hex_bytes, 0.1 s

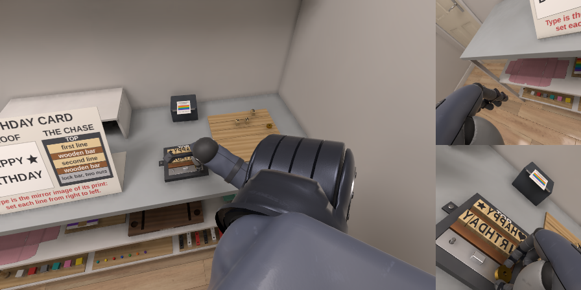R -73 618 455, -1 100 -1, -23 0 97, 10, tips 16 30 124, 15 64 125, 7 45 64, -10 42 57, -22 41 51. L -600 555 1, 0 100 0, 87 0 -49, 96, tips 15 12 123, 21 -106 124, 4 -106 125, -13 -107 122, -28 -104 102. Base. Head -60 48. Camera 654, 0 75 67, 100 0 0

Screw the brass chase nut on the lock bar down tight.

8027FF7FA804808852FFF800800800800800800800800800800800800800800800800800800800800800000800800800800800800800800800800800800800800800800800800800800
